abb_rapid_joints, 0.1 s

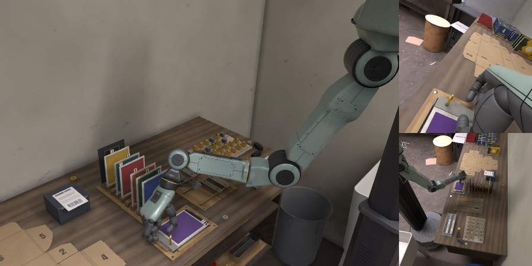R joints -50 21 76 31 -79 -44, 348 503 24, -16 -6 -98, -11 99 -5, 17, tips 23 30 129, 23 81 130, 8 52 88, -14 50 76. Torso joints 756. Base. Camera -426 928 899, 71 -51 -48, -57 -82 3
MoveAbsJ [-49.6,20.7,76.3,31.0,-79.3,-44.5], vmax, fine, tool0;
g_MoveTo 17.1;
Set_thumb [22.6,30.2,128.9];
Set_index [23.0,81.2,130.2];
Set_middle [7.9,51.6,87.6];
Set_ring [-13.7,49.6,75.6];
Set_torso [756.4];
Set_base [0.0,0.0,0.0];

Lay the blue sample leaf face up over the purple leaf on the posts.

MoveAbsJ [-49.6,20.7,78.5,30.8,-81.2,-43.3], vmax, fine, tool0;
g_MoveTo 16.6;
Set_thumb [22.6,31.1,128.9];
Set_index [22.9,81.0,130.7];
Set_middle [7.9,52.2,88.9];
Set_ring [-13.7,49.1,81.1];
